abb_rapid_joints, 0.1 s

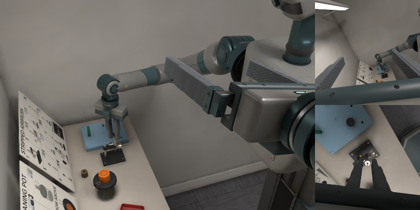R joints 7 55 -8 110 -123 102 155, 455 -489 125, -1 0 -100, -73 69 0, 22. L joints 102 71 -50 107 -23 65 -42, 419 240 842, 7 -98 -16, -97 -3 -24, 128. Torso joints 843. Base. Camera 629 604 1078, -26 -77 -59, -95 32 0
T_ROB_R: MoveAbsJ [7.3,54.9,-8.5,110.3,-122.9,101.9,155.3], vmax, fine, tool0;
T_ROB_R: g_MoveTo 22.3;
T_ROB_L: MoveAbsJ [101.6,71.2,-49.9,106.7,-23.3,65.4,-41.9], vmax, fine, tool0;
T_ROB_L: g_MoveTo 128.0;
Set_torso [842.8];
Set_base [0.0,0.0,0.0];

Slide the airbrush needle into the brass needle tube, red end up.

T_ROB_R: MoveAbsJ [8.3,56.3,-8.1,111.7,-120.8,103.2,153.5], vmax, fine, tool0;
Set_base [0.1,0.0,0.0];
